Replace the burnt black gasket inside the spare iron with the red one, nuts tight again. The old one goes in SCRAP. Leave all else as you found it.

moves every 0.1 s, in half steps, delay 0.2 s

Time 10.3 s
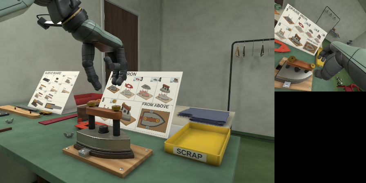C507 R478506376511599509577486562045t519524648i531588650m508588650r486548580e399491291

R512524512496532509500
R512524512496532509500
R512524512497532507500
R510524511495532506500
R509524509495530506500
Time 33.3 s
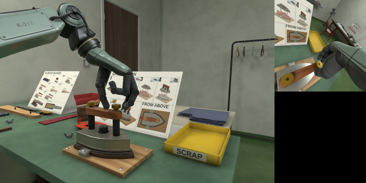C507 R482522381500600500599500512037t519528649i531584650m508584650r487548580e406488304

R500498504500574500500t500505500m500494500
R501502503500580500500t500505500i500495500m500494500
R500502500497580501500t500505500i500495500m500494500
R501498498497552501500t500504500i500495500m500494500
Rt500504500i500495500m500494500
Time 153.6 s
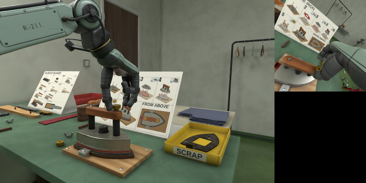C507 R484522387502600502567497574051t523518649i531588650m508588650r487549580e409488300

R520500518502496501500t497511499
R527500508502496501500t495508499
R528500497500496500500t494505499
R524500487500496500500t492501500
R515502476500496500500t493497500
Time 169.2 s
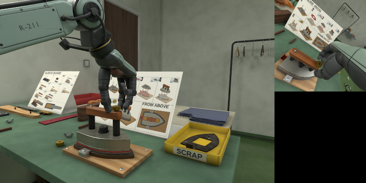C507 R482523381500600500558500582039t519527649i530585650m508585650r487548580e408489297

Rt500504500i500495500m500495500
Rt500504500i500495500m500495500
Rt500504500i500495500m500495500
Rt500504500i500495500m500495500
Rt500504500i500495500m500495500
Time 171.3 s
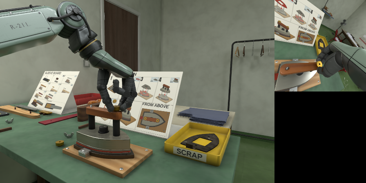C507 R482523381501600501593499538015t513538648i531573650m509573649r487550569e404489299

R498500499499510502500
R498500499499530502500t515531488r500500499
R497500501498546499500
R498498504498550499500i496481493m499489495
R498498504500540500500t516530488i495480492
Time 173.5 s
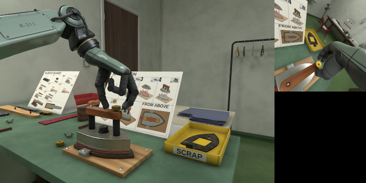C507 R482519381501600501600499501046t519524649i531588650m508589649r487550573e406487306

R453472512511476490500
R440484517512472488500
R434494518512470488500
R434500518512470488500
R437502518514470489500t501500500
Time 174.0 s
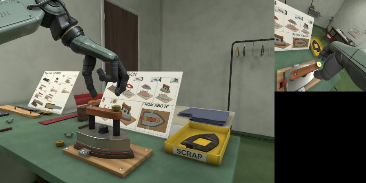C507 R471512384509599511597488523052t519521649i530592650m508592650r487548579e397491295

R434506520513470491500
R428510522508470493500
R422518526499472497500
R418530531490474502500
R421546530487474505500
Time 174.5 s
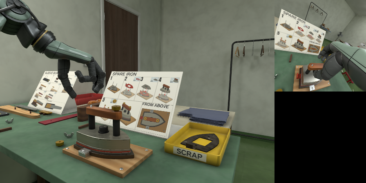C507 R452513390514596523585476547052t520521649i530592650m508592650r487548579e390492283

R429560529486472507500
R441574524484472506500
R455584517484474506500
R468592512486474507500
R481594509486474507500
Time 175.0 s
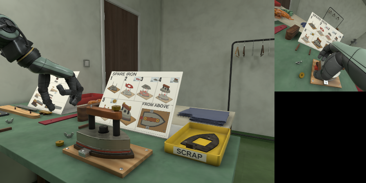C507 R432529397506599512570487570052t520521649i530592650m508592650r487548579e390492284

R492584507489478506500
R498564504491484505500
R500542500494490504500
R502518501
R502504501
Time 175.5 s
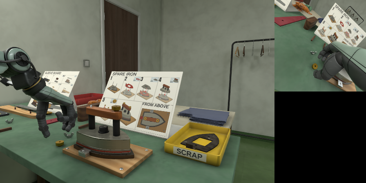C507 R427551399500600500555500584052t520521649i530592650m508592650r487548579e391492288

R501500498500500500500
hold
hold
R505516504t500502500i500499500m500499500
R510532507t500505500i500496500m500495500
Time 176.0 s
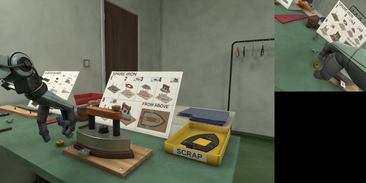C507 R427552399500600500554500584052t520521649i530592650m508592650r487548579e391492288

R506534505t500505500
R502528501t500505500i500496500m500495500
R500516500t500504500i500496500m500495500
R500506500501500498500t500504500i500496500m500495500
Rt500504500i500496500m500495500
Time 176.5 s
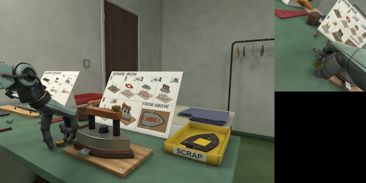C507 R429560400500600500554500584040t520526649i530586650m508585650r487548579e392491290

Rt500505500i500496500m500495500
Rt500505500i500496500m500495500
Rt500506499i500496500m500495500
Rt500506499i500496500m500495500
Rt500506499i500496500m500495500
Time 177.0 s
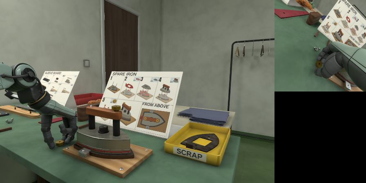C507 R429559400500600500554500584029t520530649i530580650m508577650r487548579e392491290

R500502500t500504500i500496500m500495500
Rt500504500i500496500m500495500
Rt500499500i500496500m501500500
Rt500504499i500499500m500498499
Rt501512497i499496498m500495497r500501497
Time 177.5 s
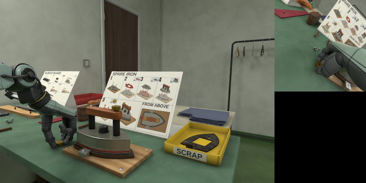C507 R429560400500600500554500584020t520534649i531575650m508572650r487548579e392491290

Rt501519495i499493497m499492496r500500496
Rt502519494m499492496
R500500500i499492498m499491497r500500497
R500488500500494500500t501517495r500500497
R502476501500488500500i498491498r500500497
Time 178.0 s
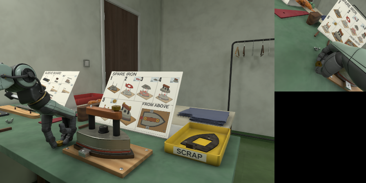C507 R429560400500600500554500584017t520537648i531575650m507571649r487548575e392491290

R504466500500480500500i498490497m500491496r500501497
R510460498500472500500r500501497
R514458498500466500500
R516458499500464500500r500501497
R519460498499464502500
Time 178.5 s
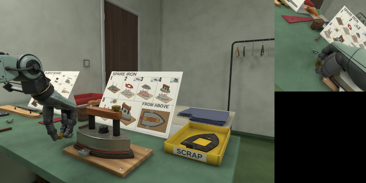C507 R430550399501600500534500594017t520537648i531575650m508571650r487550570e393491289

R523460497499464502500
R525460498500464500500r500501499
R525460498500464500500
R526462496499464502500
R526462496497464501500
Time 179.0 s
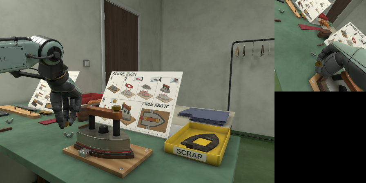C507 R436539399501600501499499600017t520537648i531575650m508571650r487551568e398491295

R528464497498466499500
R528464497500466500500
R528464495499464502500
R528464495497464501500
R530464496497464501500
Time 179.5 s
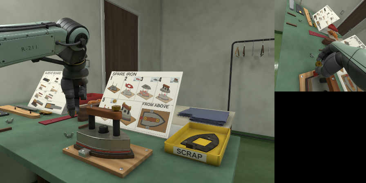C507 R444529398501600501465499594017t520537648i531575650m508571650r487551568e407488304

R530466496497464501500
R530466496499464502500
R532468497499466502500
R533470495498466499500
R533476495498468499500
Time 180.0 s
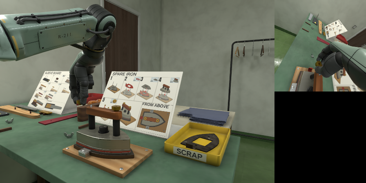C507 R452519396500600501435499576017t520537648i531575650m508571650r487551568e420481314

R528490497499474502500
R521506498499478502500
R513516500498482499500
R505518498498486499500
R500514500500492500500
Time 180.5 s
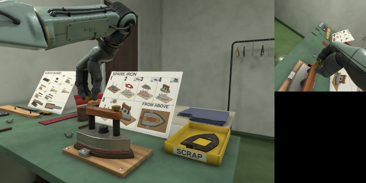C507 R459518396500600500418500557017t520537648i531575650m508571650r487551568e429475321

hold
R500502500
hold
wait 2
R499502502t499516496
R499504502
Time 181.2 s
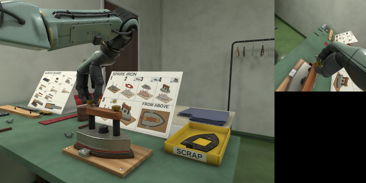C507 R459520396500600500416500554017t520537648i531575650m508571650r487551568e429474322

R501506503
hold
R500504500t502517495m500492497
R500504500501506498500
R500504500501538498500
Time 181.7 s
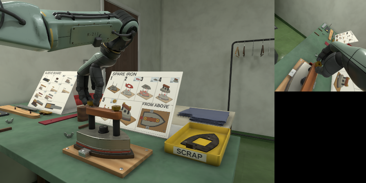C507 R459522396500600500416500554017t519536648i530574650m508570650r487551568e429474322

R500504500500570500500
R501504498500584500500
R501504498500586500500
R499504497500582500500
R498504499501578498500
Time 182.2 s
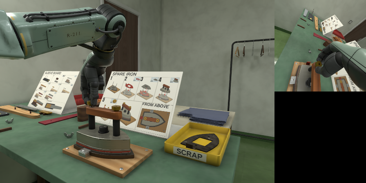C507 R460522396500600500462500592017t519536648i531574650m508570650r487551568e418483310

R498504499501576498500
R499504497500570500500
R498504499500566500500
R498504499501564498500
R498504499501564498500
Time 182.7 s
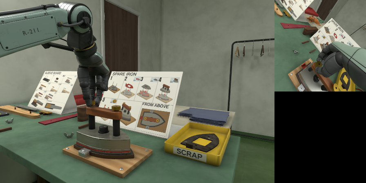C507 R460522396500600500531500595017t518536648i530574649m508570650r487551568e405489300

R498502499500564500500
R498502499500564500500
R498504499498564499500t503518495
R498502499498564499500
R498502499500568500500
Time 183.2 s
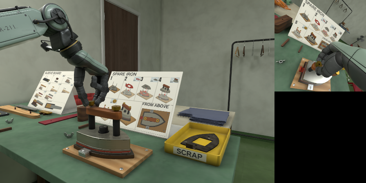C507 R460522395500600500580500560017t518536648i530574650m508571650r487551568e400489301

R498502499500572500500
R497502501498574499500
R499502502498580499500
R499502502497582501500
R499498502497556501500
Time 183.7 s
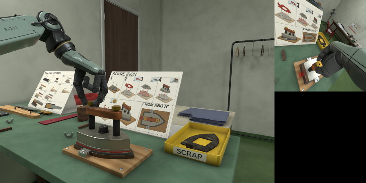C507 R459522395500600501600500494017t519536648i530574650m508571650r487551568e401486314

R499494502t504518495m500492496
R500492500500504500500
hold
hold
R499498502t502515496i499492498m499493497
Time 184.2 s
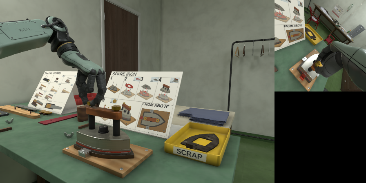C507 R459522395500600500595500470017t520536648i531575650m508571650r487551568e402483320

R498502504t501506499i499497499m500497499
Rt500499500i500501500m501500500
Rm501500500
Rt500499500m500501500
R498502504500494500500i500501500
R499502502500464500500t501498500i500502500m500502500
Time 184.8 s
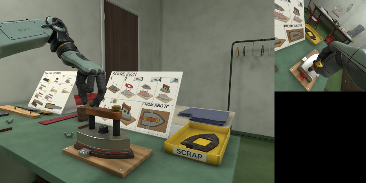C507 R459522395500600500595500470021t519534649i531576650m509572650r487551568e402483321

R500502500500432500500t501494500i500506500m500507499r500499502
R498502499500422500500t500492500i500509500m500514499r500498506
R499500497500424500500t500491500i500510500m499517498r500497508
R501502498502428501500t500495500i500506500m500509500r500498508
R501502498502432501500m500502500r500499506
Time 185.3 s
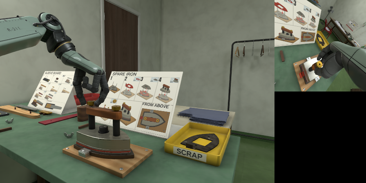C507 R459522396500600499598500519037t520528649i531584650m508584650r487550572e400488307

R501502498502436501500m500498501
R501502498502438501500
R502500505503446499500
R511500520503470497500
R514500533503490499500
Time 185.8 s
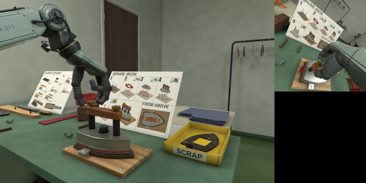C507 R459522396501600500568500574045t520524649i531588650m508589650r487548579e401489299

R505500533503496499500
R499500530503496499500
R506500529t501510499
R517500525500496500500t500512499
R526500514500496500500t497514499
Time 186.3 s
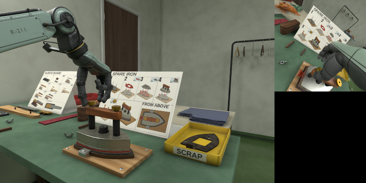C507 R460522403502600502559497581054t521515649i531588650m508589650r487548579e404488305

R530500503502496501500t495511499
R529500489500496500500t492508499
R521502479500496500500t492502499
R510504474500496500500t493498500
R497504472500496500500t496495500
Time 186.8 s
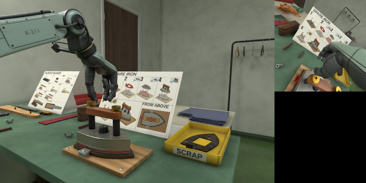C507 R467521406502600502556497583036t521533648i531588650m508589650r487548579e407487307

R487502476500496500500t498493501
R480502482500496500500t501490501
R472502489499496502500t503489502
R470504497499496502500t506488502
R479502502t510491502
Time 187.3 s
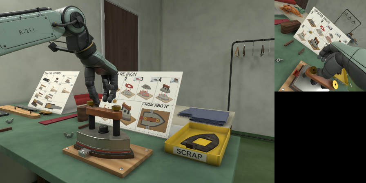C507 R465522400502600503553497585039t512531647i531588650m508589650r487548579e404489302

R489500504t511497501
Rt510501500
Rt507504500
Rt506506500
R495500506500500500500t504508500
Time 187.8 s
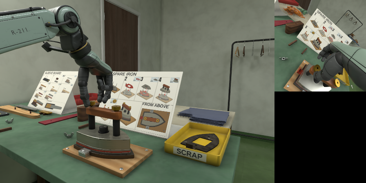C507 R462522399502600502551497586053t520517649i531588650m508589650r487548579e403489301

R486500516500498500500t503509499
R487500525500496500500t502510499
R495500531500496500500t501511499
R506500529500496500500t499511499
R518500524500496500500t497510499
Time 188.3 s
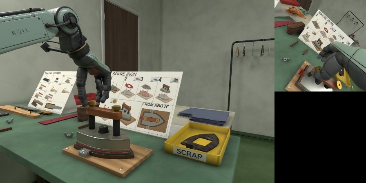C507 R460522402501600502549497587050t524519649i531588650m508589650r487548579e404488303

R525500513500496500500t495508499
R527498503t493504499
R524500491500496500500t492500500
R520502480502494501500t492497500
R512502475t493494501
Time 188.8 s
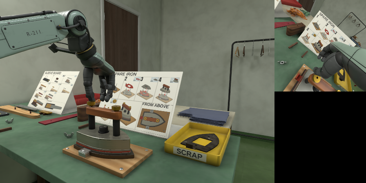C507 R464522407501600502546498589037t523532648i531588650m508589650r487548579e408487307

R500502471500496500500t495491501
R487502475498496499500t497489501
R478504481498496499500t500487502
R472504489499496502500t503488502
R467502500499496502500t506491501
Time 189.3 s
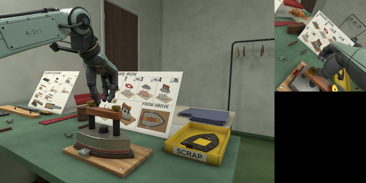C507 R466522401502600502542497591040t513529647i531588650m508589650r487548579e406488303

R470500513500496500500t508496501
R478500523500496500500t509501500
R489500528500496500500t508505500
R502500529502496501500t506509500
R514500526502496501500t503511500
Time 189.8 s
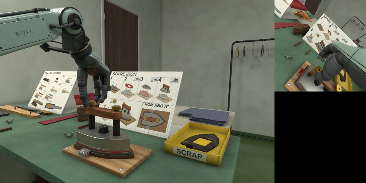C507 R459522402502600502538497592055t519514649i531588650m508589650r487548579e405488303

R523500517t499513499
R528498506500496500500t495512499
R528500495t492509499
R525502485500496500500t489503499
R516502474500494500500t490497500
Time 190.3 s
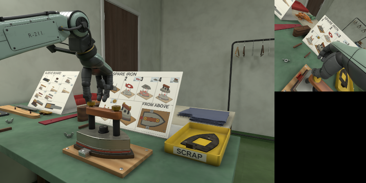C507 R462522407501600503535497594040t528529648i531588650m508589650r487548579e409486307

R503502470500494500500t492493500
R491502472500496500500t495489501
R481504478499496502500t498487502
R472504485497496501500t501487502
R469502497498496499500t505489502
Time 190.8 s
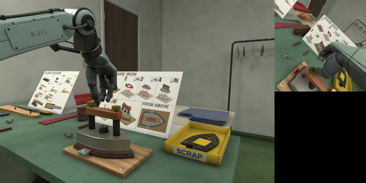C507 R465522401501600503531497595037t513532647i531588650m508589650r487548579e408488304

R466502511500496500500t508494501
R475502522499496502500t510499501
R485500528499496502500t510504501
R497500530502496501500t508508500
R513500525502496501500t504512500
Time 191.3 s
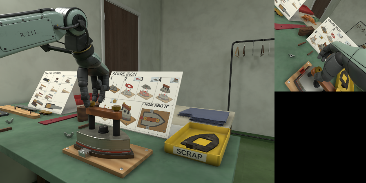C507 R458522402501600502526498596056t518513649i531588650m508589650r487548579e406488304

R522498519500496500500t500513499
R526498510500496500500t496512499
R529500498500496500500t492509499
R526502486500496500500t490503500
R517502477500496500500t489498500
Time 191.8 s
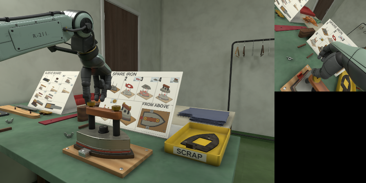C507 R461522408501600502523497597040t529529648i531588650m508589650r487548579e410486308

R507502470500496500500t491493501
R494502471500494500500t494490501
R482504476t497488501
R474504484499496502500t501487501
R468504494499496502500t505488502
